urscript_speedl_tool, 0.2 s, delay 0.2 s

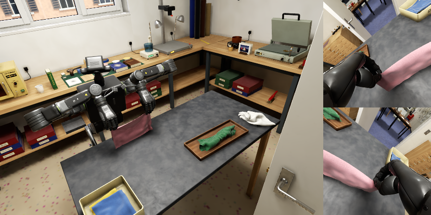R -317 658 855, 3 100 3, 59 1 -81, 0, tips 15 49 120, 18 56 125, 4 55 124, -12 51 122, -27 53 109. L -144 657 981, -3 100 -2, -59 -1 81, 0, tips 15 -44 122, 21 -55 125, 4 -54 123, -13 -50 122, -28 -52 109. Base. Camera 823, -4 54 84, 100 8 0

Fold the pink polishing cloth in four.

speedl(in_tool([0.000, 0.022, 0.046, 0.00, 0.00, 0.00]), a=5) # right
rq_move(255) # right
set_thumb([0.000, 0.000, 0.000]) # right
set_index([0.000, 0.000, 0.000]) # right
set_middle([0.000, 0.000, 0.000]) # right
set_ring([0.000, 0.000, 0.000]) # right
set_little([0.000, 0.000, 0.000]) # right
speedl(in_tool([-0.003, -0.022, 0.041, 0.00, 0.00, 0.00]), a=5) # left
rq_move(255) # left
set_thumb([0.000, 0.000, 0.000]) # left
set_index([0.000, 0.000, 0.000]) # left
set_middle([0.000, 0.000, 0.000]) # left
set_ring([0.000, 0.000, 0.000]) # left
set_little([0.000, 0.000, 0.000]) # left
set_base([0.000, 0.000, 0.00])
